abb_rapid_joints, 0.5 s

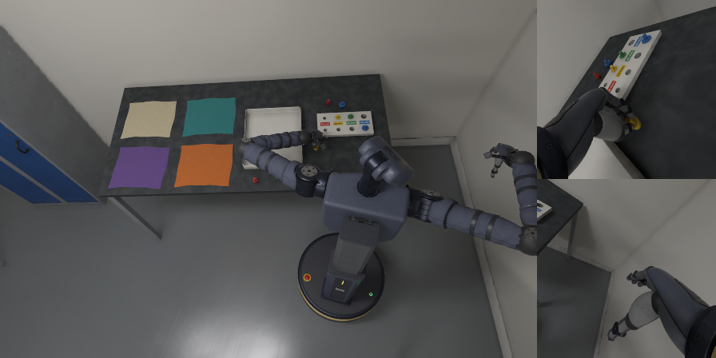R joints 43 124 -44 121 109 -45 7, 374 -483 336, 0 0 -100, 100 0 0, 96, tips 15 -12 123, 21 106 124, 4 106 125, -13 107 122, -28 104 102. L joints 69 71 -100 118 37 -40 53, 471 274 62, 0 0 -100, -95 31 0, 5, tips 13 -37 124, 24 -56 126, 6 -58 125, -10 -40 60, -21 -40 54. Torso joints 780. Base. Camera -574 76 1734, 42 21 -88, 27 -96 -9
T_ROB_R: MoveAbsJ [43.3,124.3,-44.1,120.5,109.4,-44.9,6.5], vmax, fine, tool0;
T_ROB_R: g_MoveTo 96.0;
T_ROB_R: Set_thumb [14.9,-12.0,123.1];
T_ROB_R: Set_index [21.1,105.6,124.2];
T_ROB_R: Set_middle [3.9,106.2,125.3];
T_ROB_R: Set_ring [-12.6,106.7,121.6];
T_ROB_R: Set_little [-28.2,104.4,102.2];
T_ROB_L: MoveAbsJ [69.0,71.2,-99.9,117.8,37.5,-39.6,52.9], vmax, fine, tool0;
T_ROB_L: g_MoveTo 4.8;
T_ROB_L: Set_thumb [13.3,-37.2,124.4];
T_ROB_L: Set_index [24.3,-55.9,126.0];
T_ROB_L: Set_middle [6.2,-58.2,125.0];
T_ROB_L: Set_ring [-9.8,-40.3,60.5];
T_ROB_L: Set_little [-20.7,-39.9,54.4];
Set_torso [780.5];
Set_base [0.0,0.0,0.0];

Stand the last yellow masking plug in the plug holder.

T_ROB_R: MoveAbsJ [43.2,124.2,-44.0,120.4,109.3,-44.9,6.6], vmax, fine, tool0;
T_ROB_L: MoveAbsJ [74.3,69.0,-97.1,117.8,46.8,-44.8,47.6], vmax, fine, tool0;
T_ROB_L: g_MoveTo 0.0;
T_ROB_L: Set_thumb [17.3,-50.3,120.4];
T_ROB_L: Set_index [22.3,-47.4,123.0];
T_ROB_L: Set_middle [5.6,-53.4,122.3];
T_ROB_L: Set_ring [-9.7,-41.6,56.9];
T_ROB_L: Set_little [-21.1,-40.9,51.5];
